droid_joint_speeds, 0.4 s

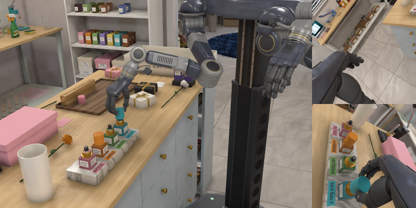R joints -55 62 80 102 -40 -74 -38, 539 -177 144, 2 0 -100, 100 -5 2, 29, tips 15 24 124, 24 68 125, 5 69 125, -10 43 56, -22 42 51. L joints 92 78 -43 113 87 -102 13, 356 400 350, 0 0 -100, -100 0 0, 96, tips 15 12 123, 21 -106 124, 4 -106 125, -13 -107 122, -28 -104 102. Torso joints 692. Base. Camera 1259 902 737, -59 -70 -40, -75 66 -3

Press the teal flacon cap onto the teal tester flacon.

[0.00, -0.02, 0.02, -0.02, 0.02, 0.03, 0.01, 0.85, 0.000, 0.000, 0.000, 0.000, 0.000, 0.000, 0.000, 0.000, 0.000, 0.000, 0.000, 0.000, 0.000, 0.000, 0.000, 0.00, 0.00, 0.00, 0.00, 0.00, 0.00, 0.00, 0.00, 0.000, 0.000, 0.000, 0.000, 0.000, 0.000, 0.000, 0.000, 0.000, 0.000, 0.000, 0.000, 0.000, 0.000, 0.000, 0.000, 0.000, 0.000, 0.000]
